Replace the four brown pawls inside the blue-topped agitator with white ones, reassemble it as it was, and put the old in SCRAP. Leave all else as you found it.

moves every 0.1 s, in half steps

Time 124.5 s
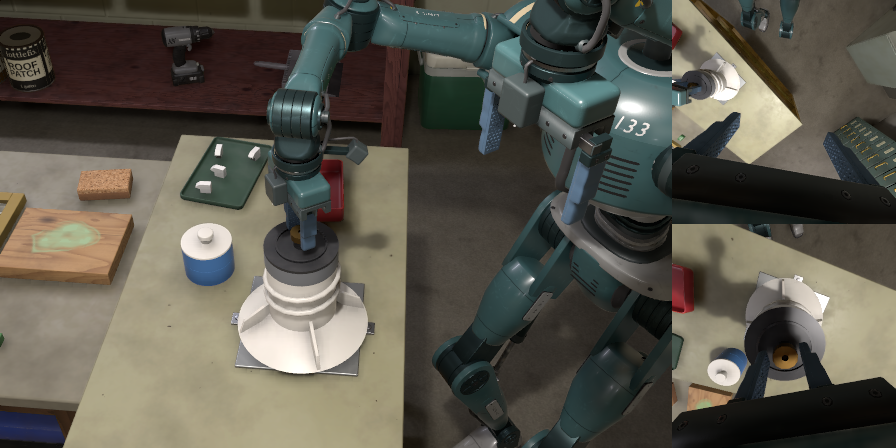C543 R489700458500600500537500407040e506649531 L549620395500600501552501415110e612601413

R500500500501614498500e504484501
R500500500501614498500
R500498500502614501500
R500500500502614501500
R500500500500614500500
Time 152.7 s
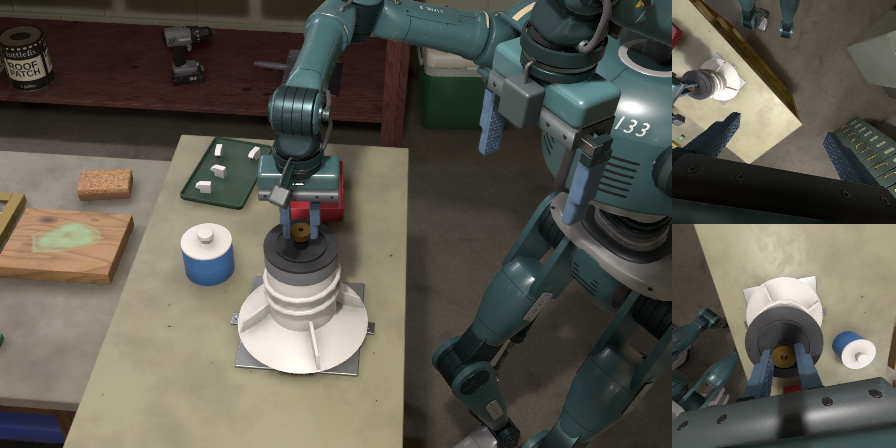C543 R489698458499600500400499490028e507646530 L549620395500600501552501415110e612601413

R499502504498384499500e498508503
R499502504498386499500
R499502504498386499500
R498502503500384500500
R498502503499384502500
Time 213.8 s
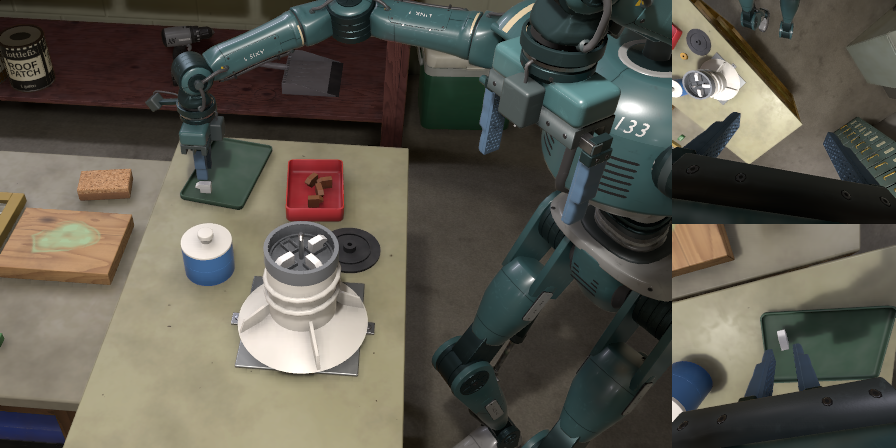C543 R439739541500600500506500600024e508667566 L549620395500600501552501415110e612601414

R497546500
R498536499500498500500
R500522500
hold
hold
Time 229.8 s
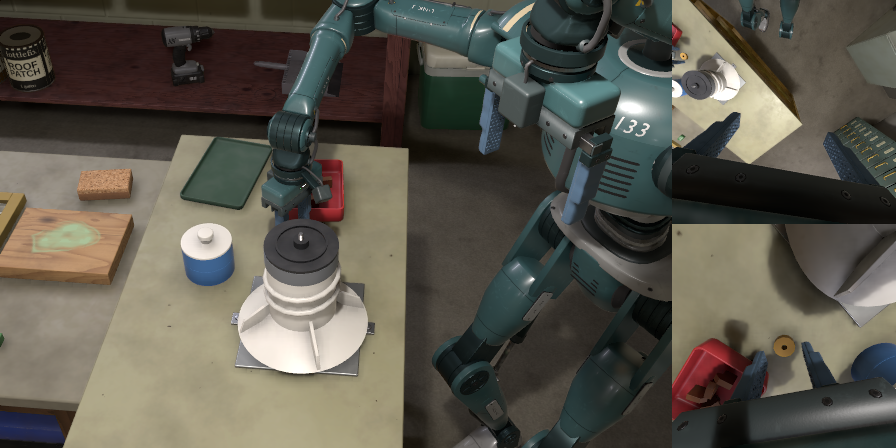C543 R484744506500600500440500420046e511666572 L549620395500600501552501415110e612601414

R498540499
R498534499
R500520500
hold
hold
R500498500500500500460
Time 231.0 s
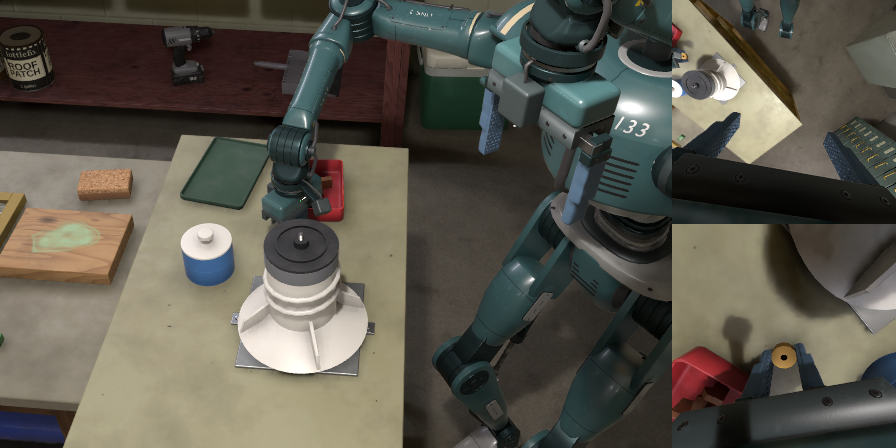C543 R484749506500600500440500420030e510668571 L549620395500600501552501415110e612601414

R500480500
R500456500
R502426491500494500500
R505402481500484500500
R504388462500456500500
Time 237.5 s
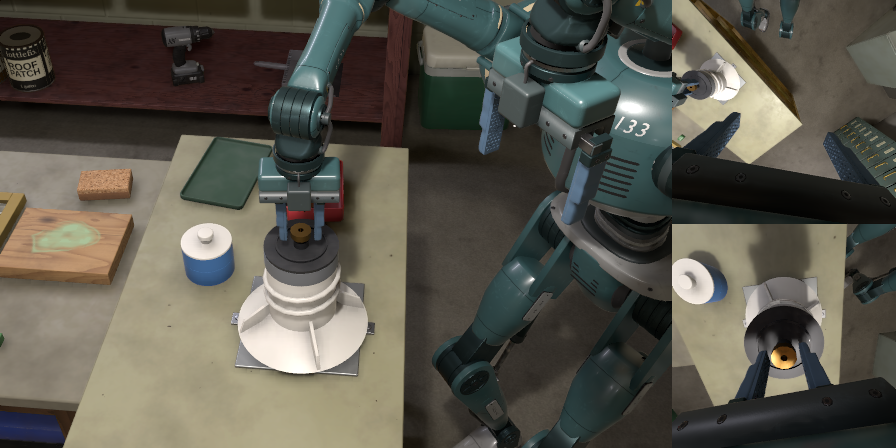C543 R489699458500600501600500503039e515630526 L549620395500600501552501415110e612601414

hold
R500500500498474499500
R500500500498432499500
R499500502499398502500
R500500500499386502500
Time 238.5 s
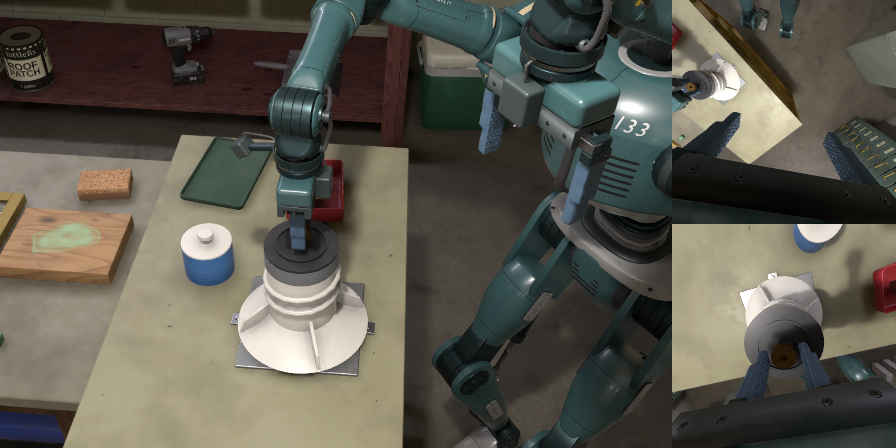C543 R489699458500600500499500600039e511637529 L549620395500600501552501415110e612601414

R500500500500384500500
R500500500497386500500
R500500500498386499500e496510502
R500500500499386502500
R500500500499386502500
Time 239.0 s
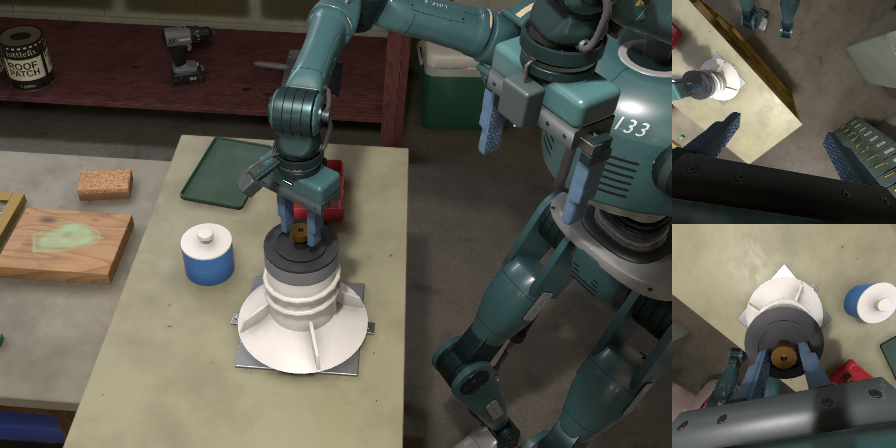C543 R489699458499600500414500551039e509640530 L549620395500600501552501415110e612601414

R500502500500386500500
R500500500500384500500
R500500500500386500500
R500500500500388500500e498510503
R499500502498388499500
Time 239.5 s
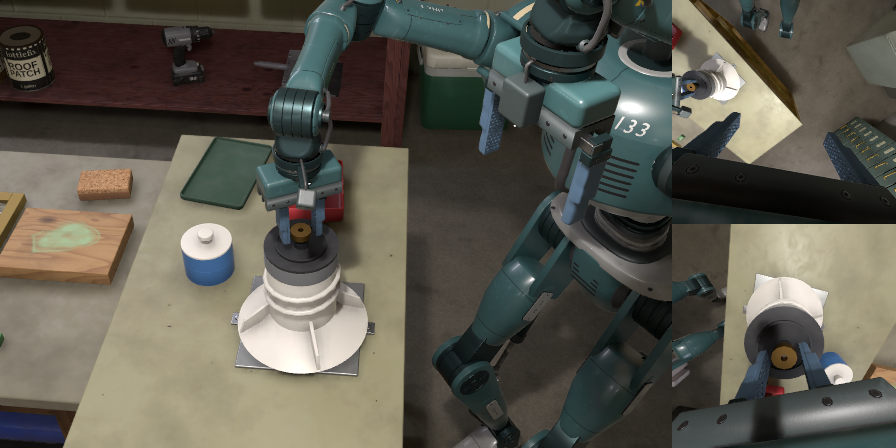C543 R489699458500600500412500453039e508645530 L549620395500600501552501415110e612601414

R500500500498386499500
R500500500499386502500
R500502500499386502500e499506502
R500500500500386500500
R500498500500386500500
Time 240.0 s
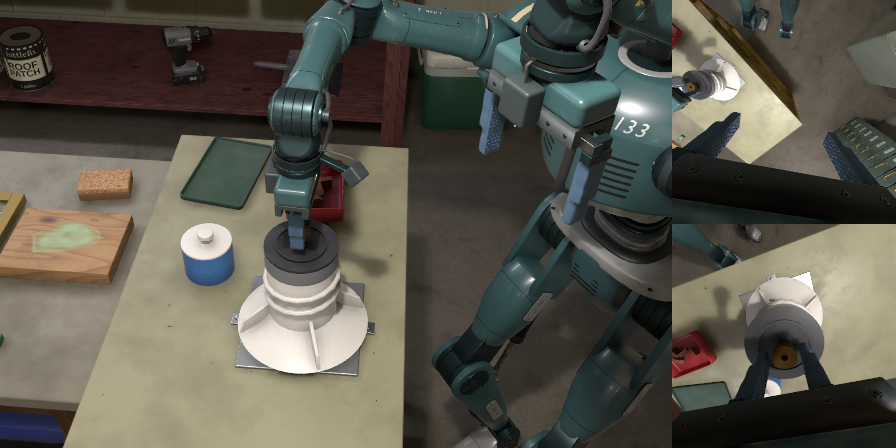C543 R489699458500600500495500400039e507647530 L549620395500600501552501415110e612601414

R500500500500386500500
R500502500498384499500
R500502500498386499500e499504502
R500500500499386502500
R500498500499410502500
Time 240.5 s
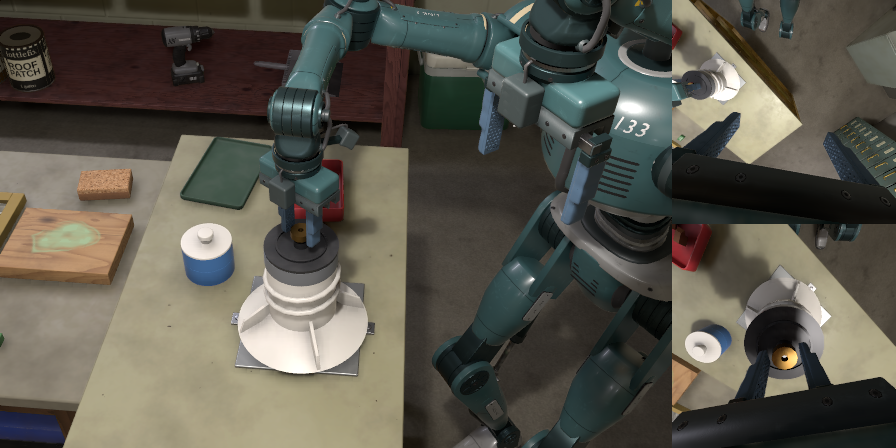C543 R489699458499600500582500443039e506649531 L549620395500600501552501415110e612601414

R500500500500454500500
hold
hold
R502500501500500500461
hold
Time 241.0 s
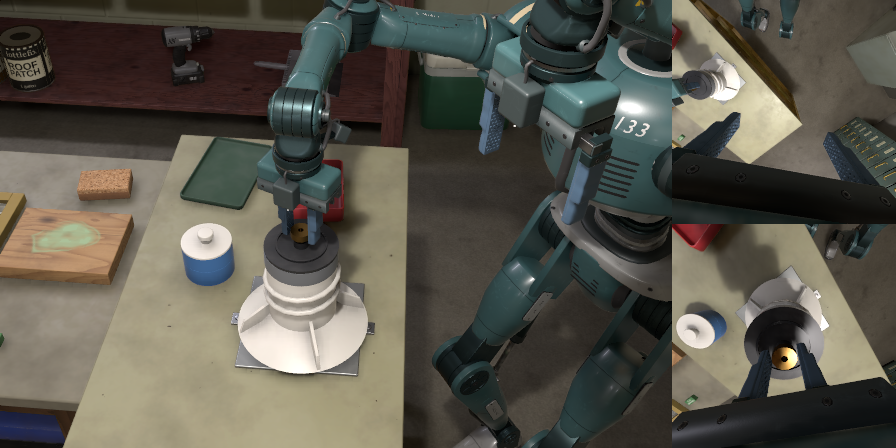C543 R489699458500600500589500454031e506650531 L549620395500600501552501415110e612601414

R500500500
hold
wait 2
R498500499500546500500
R498500499500592500500
R498500499500612500500
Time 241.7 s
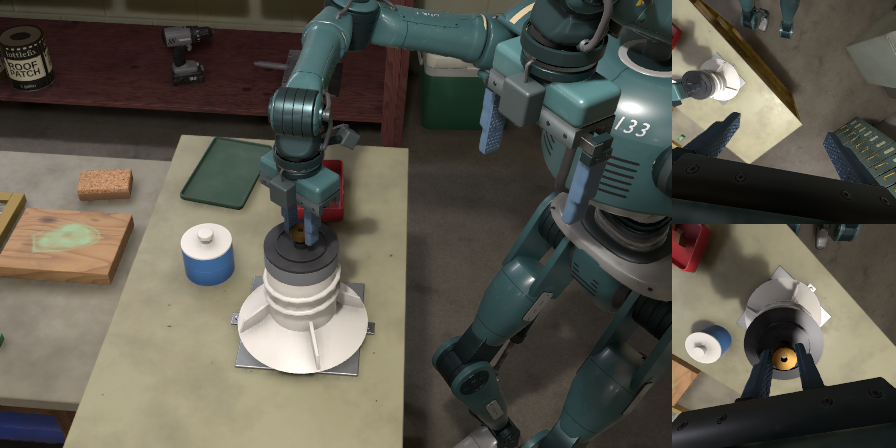C543 R489699458500600500570500429030e506650531 L549620395500600501552501415110e612601414

R498500499501616498500
R497500500501616498500
R497500500502616501500e504484501
R497500500502616501500
R499500502503616500500
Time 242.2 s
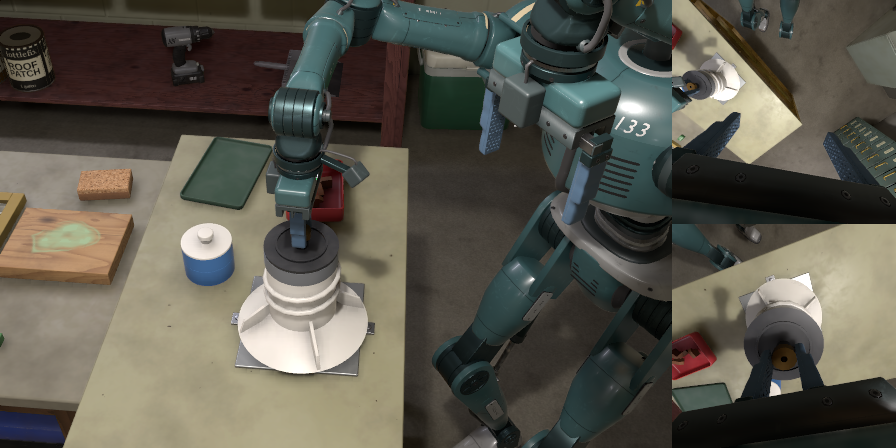C543 R489699458500600500475500403030e507647531 L549620395500600501552501415110e612601414

R499500502503616500500
R499500502503614500500
R499500502503614500500e506484499
R498500503503614500500
R500500503503616500500
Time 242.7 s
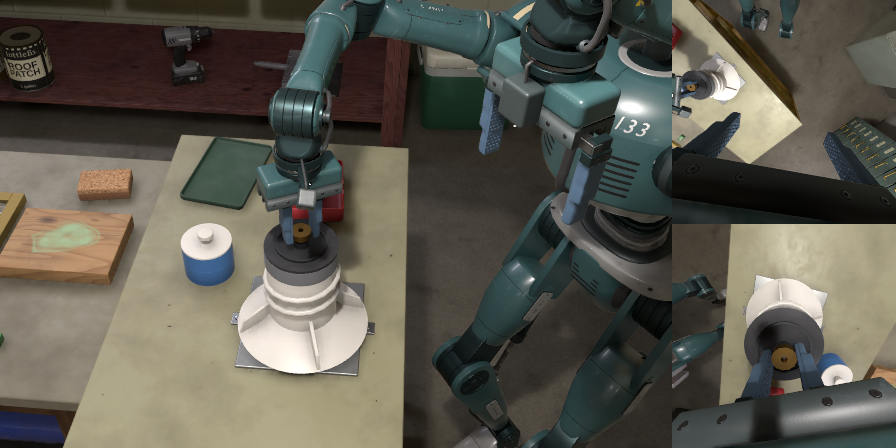C543 R489699458499600500404499471030e508644530 L549620395500600501552501415110e612601414

R500500503501616498500
R500500503501614498500e507482498
R500500503501614498500
R500500503501616498500
R500500503501616498500
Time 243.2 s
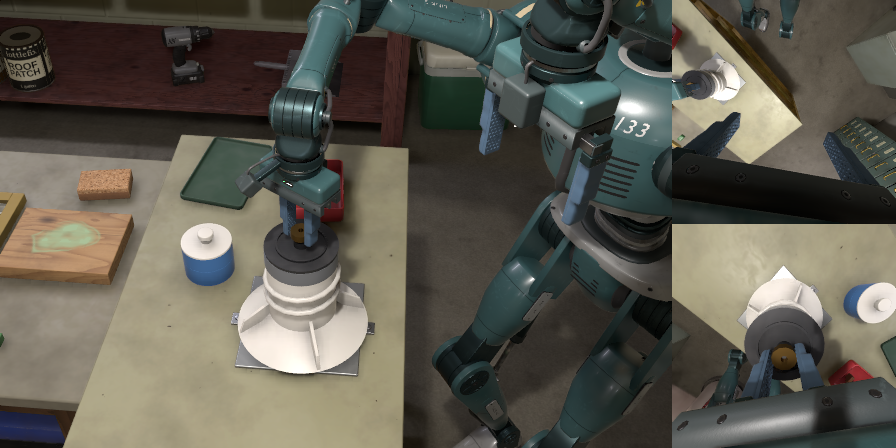C543 R489699458499600500427499568030e509640530 L549620395500600501552501415110e612601414

R502500501501614498500
R502500501500616497500
R502500501500614497500e508480496
R502500501501614498500
R503500500501612498500
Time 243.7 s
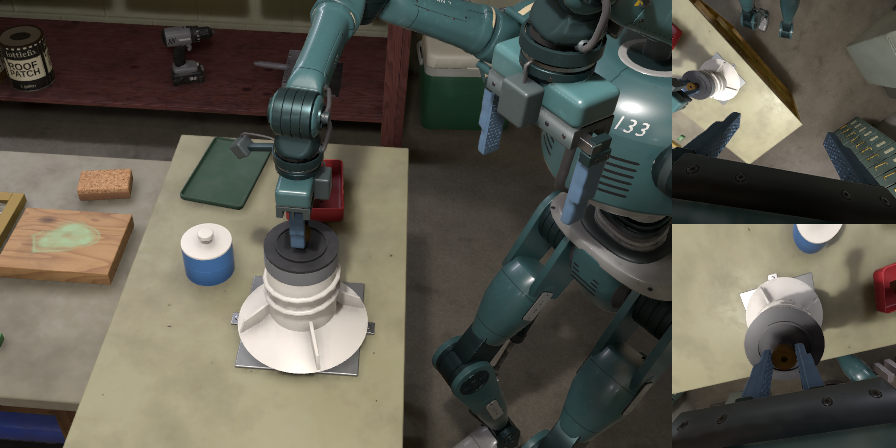C543 R489699458499600500520500598030e511636529 L549620395500600501552501415110e612601414

R503500500500614500500
R503500500500616500500
R501500498501614498500
R501500498501614498500
R501500498500608500500e515478491
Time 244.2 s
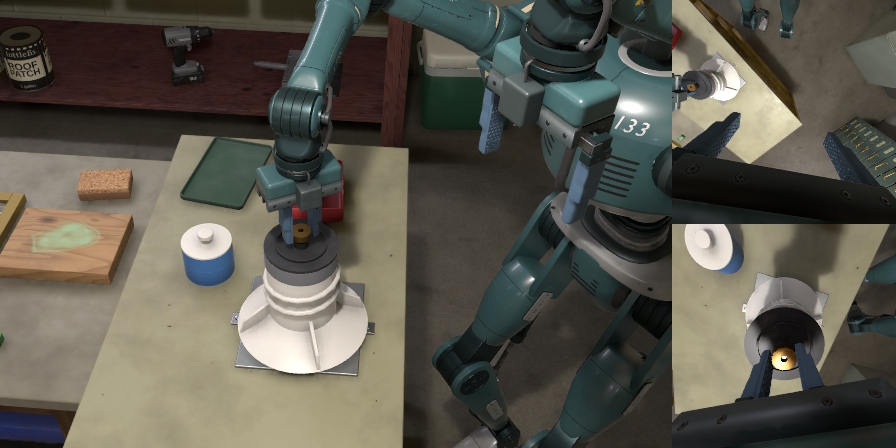C543 R489699458499600500594501533030e513632528 L549620395500600501552501415110e612601414

R500500497500568500500
R500500497500528500500
hold
hold
R500500497498498499510
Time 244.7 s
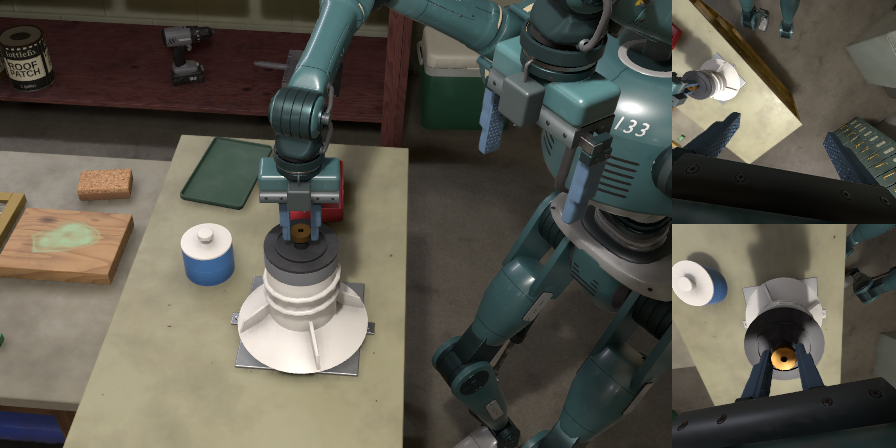C543 R489699459499600501600501502030e515630527 L549620395500600501552501415110e612601414

hold
hold
hold
R500498500500492500500
R500500500500454500500
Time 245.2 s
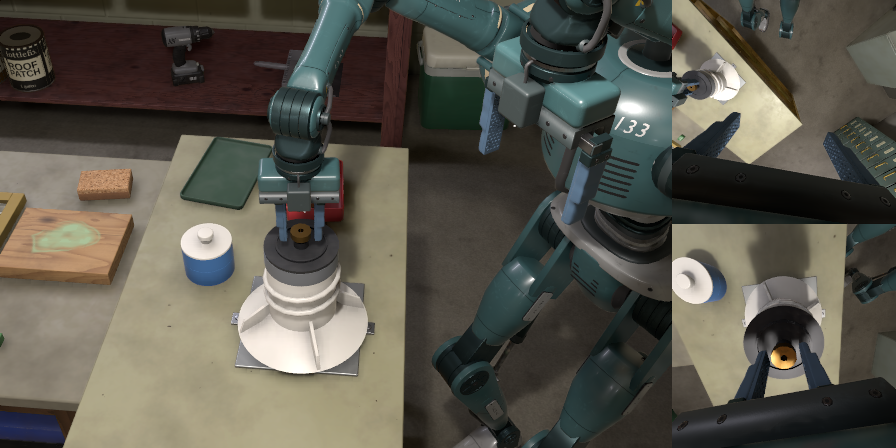C543 R489699458500600500600500505040e514630527 L549620395500600501552501415110e612601414

R500500500500412500500
R499500502500390500500
R499500502499388502500
R502502501499386502500
R500500500500384500500e492514504
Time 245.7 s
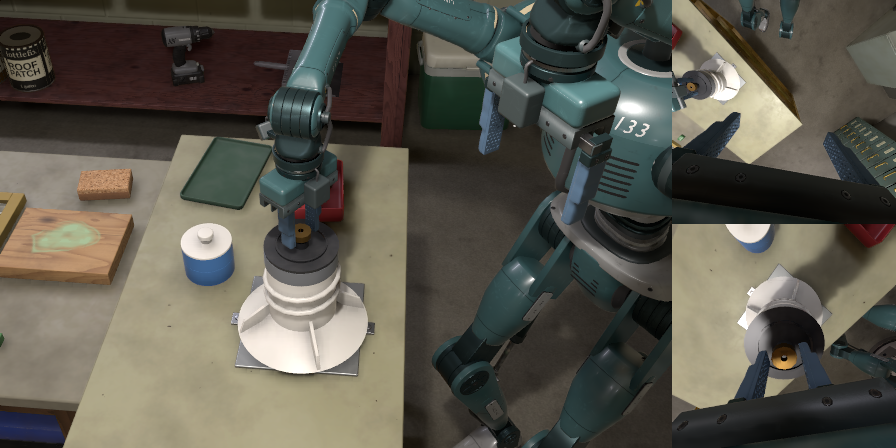C543 R489699458500600500558500582040e512635529 L549620395500600501552501415110e612601414

R500500500500386500500
R500500500499388502500
R500502500499386502500
R500500500500384500500
R500500500500386500500
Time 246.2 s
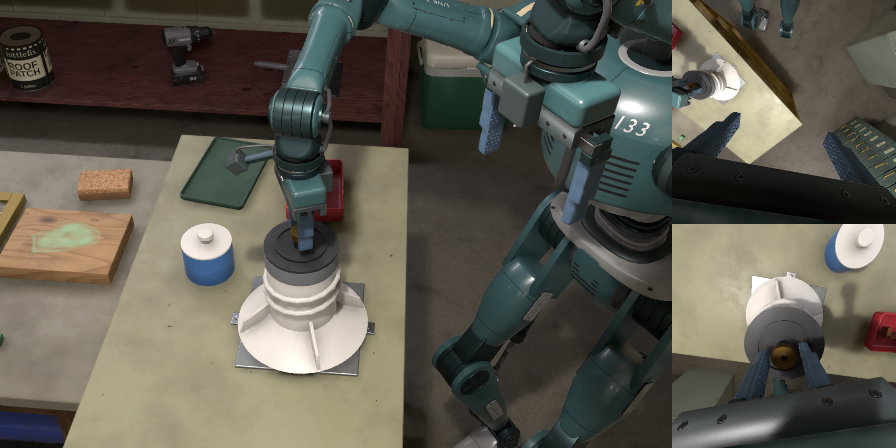C543 R489699458500600500460500591040e509640530 L549620395500600501552501415110e612601414

R500500500500384500500e498510503
R500500500500386500500
R500500500500386500500
R500500500497386500500
R500502500498386499500
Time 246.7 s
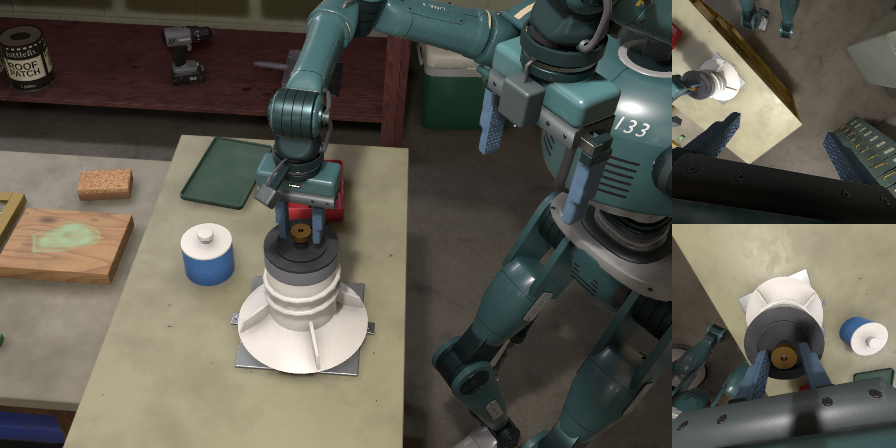C543 R489699458500600500401500512040e508643530 L549620395500600501552501415110e612601414

R499500502500386500500
R500500500499386502500e497506500
R500500500499386502500
R500500500500386500500
R500500500500386500500
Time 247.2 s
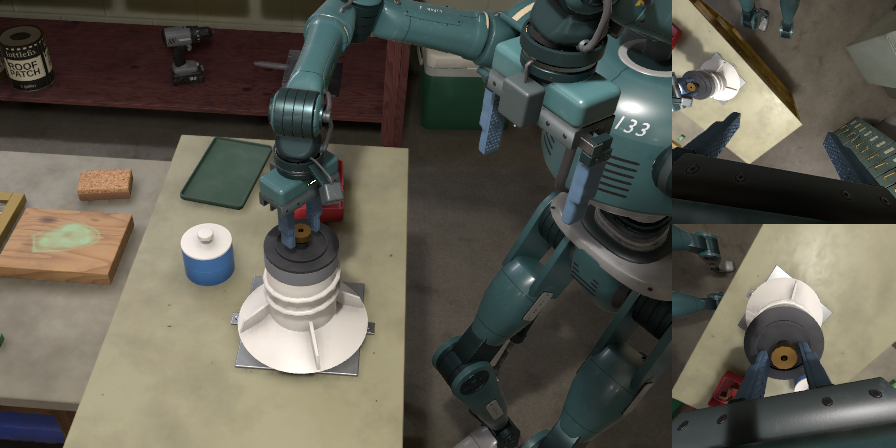C543 R489699458499600500439500421040e507646530 L549620395500600501552501415110e612601414

R500500500498386499500
R502500501498384499500
R500500500500386500500e500504500
R500500500499386502500
R500500500499386502500
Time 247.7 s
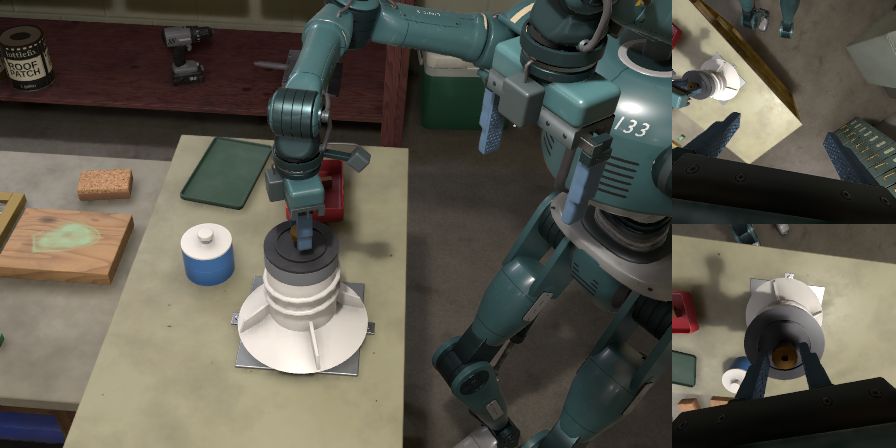C543 R489699458500600500536500407040e506649531 L549620395500600501552501415110e612601414

R500502500500386500500
R500500500500392500500
R500500500500430500500
R500500500500472500500
hold
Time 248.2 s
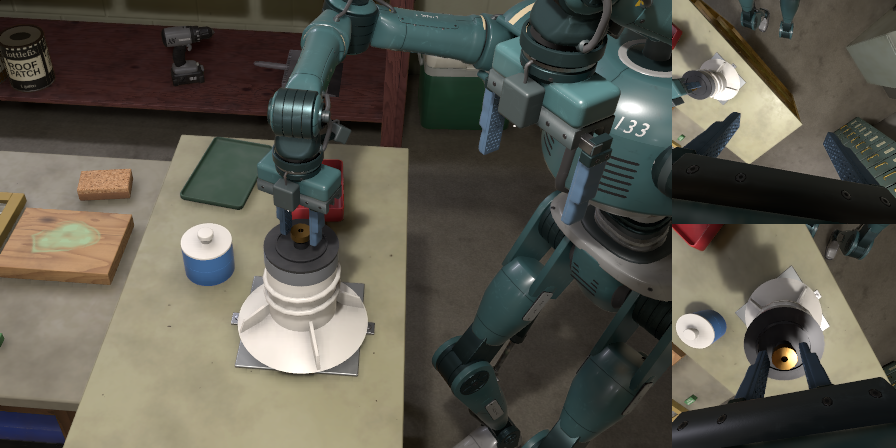C543 R489699458500600500589500454040e506651530 L549620395500600501552501415110e612601414

R500500500500500500460
hold
hold
hold
hold
hold
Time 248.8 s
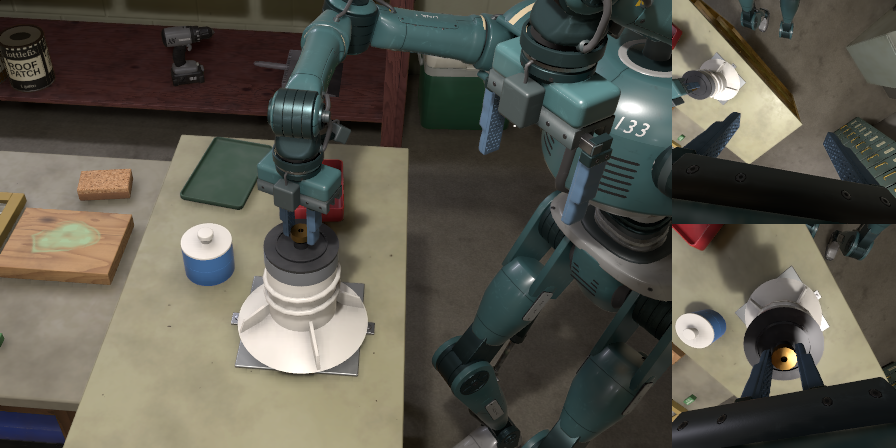C543 R489699458500600500589500454030e506651530 L549620395500600501552501415110e612601414

R500500500500546500500
R500500500500592500500e503486500
R500500500500614500500
R500500500500616500500
R499500502501616498500
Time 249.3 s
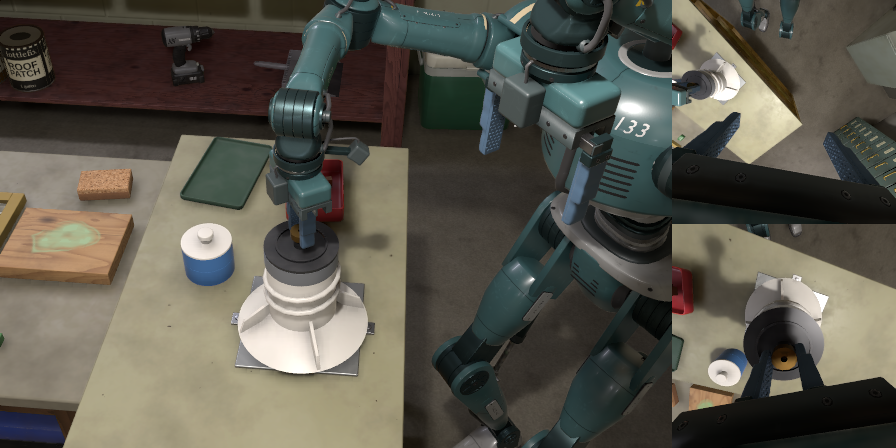C543 R489699458499600500536500407030e506649531 L549620395500600501552501415110e612601414

R499500502501614498500
R499500502503614500500
R499500502503614500500e504484498
R499500502503614500500
R499500502503614500500
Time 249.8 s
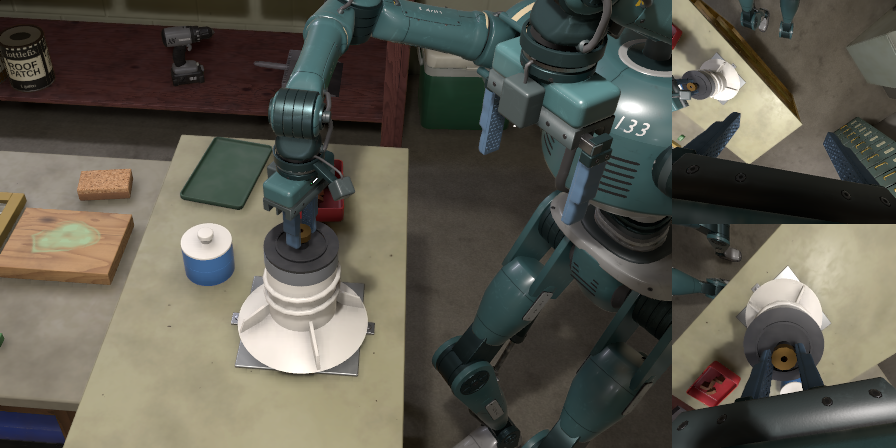C543 R489699458499600499439499421030e507646531 L549620395500600501552501415110e612601414

R499500502503614500500
R499500502501614498500
R500500503501616498500e506484499
R500500503501616498500
R500500503501614498500
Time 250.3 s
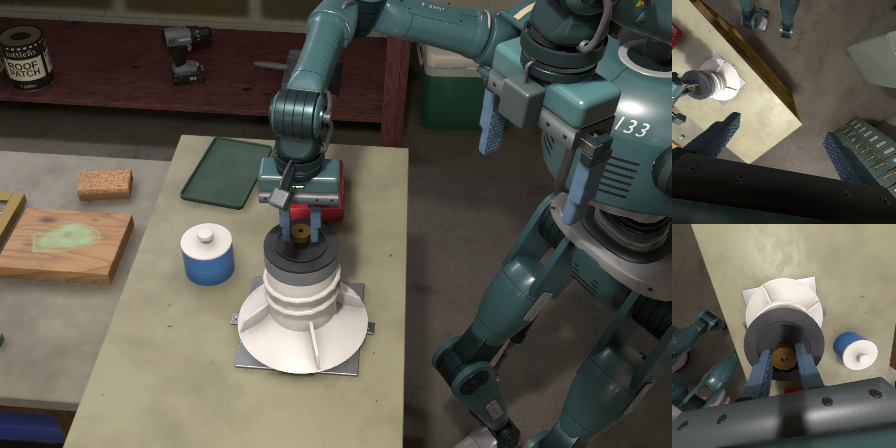C543 R489700458499600500401499512030e508643530 L549620395500600501552501415110e612601414

R500500503501614498500
R500500503501616498500
R502500501501614498500e508482496
R502500501500616497500
R502500501500614497500
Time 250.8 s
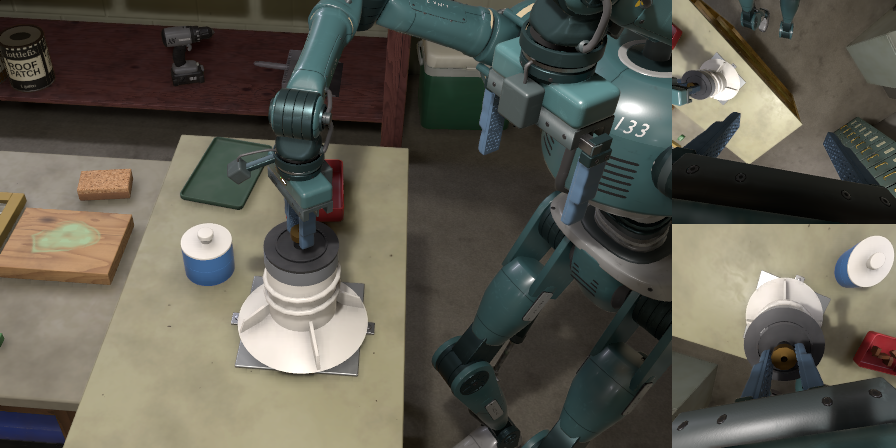C543 R489700458499600500460500591030e510639530 L549620395500600501552501415110e612601414

R502500501501614498500
R502500501501616498500
R502500501501616498500
R503500500501614498500e511478493
R501500498500614500500
